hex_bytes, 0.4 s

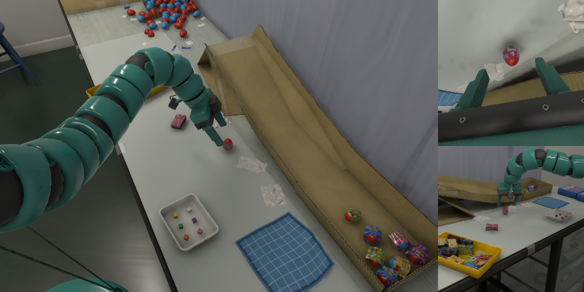R 1 660 690, 47 88 -6, 11 0 99, 72. Camera 732, 0 72 69, 100 1 0

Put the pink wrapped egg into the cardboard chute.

83980AA09800800800593
